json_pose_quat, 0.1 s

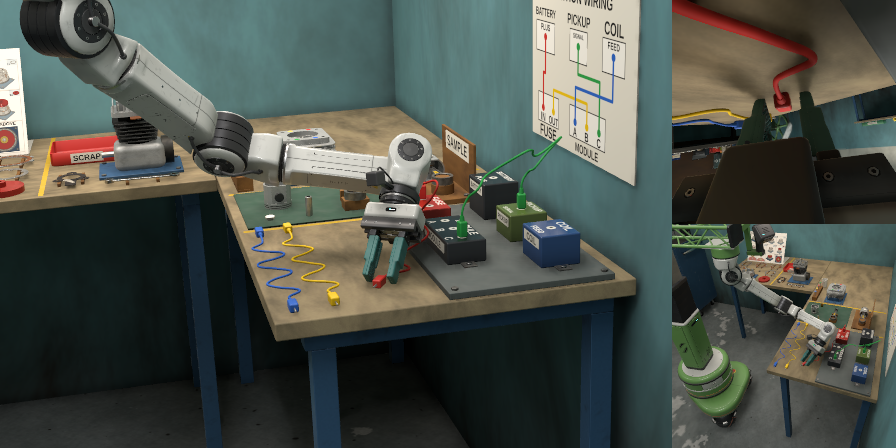R 765 -163 20, -49 -54 -68, 74 -68 0, 32. Base. Camera 144 -1731 631, 32 90 -30, 94 -34 -5
{"arm": {"position": [0.765, -0.163, 0.020], "rotation": [0.162, 0.839, 0.369, -0.365], "gripper": 0.032}, "base": [0.000, 0.000, 0.000]}

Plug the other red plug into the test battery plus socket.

{"arm": {"gripper": 0.000}}
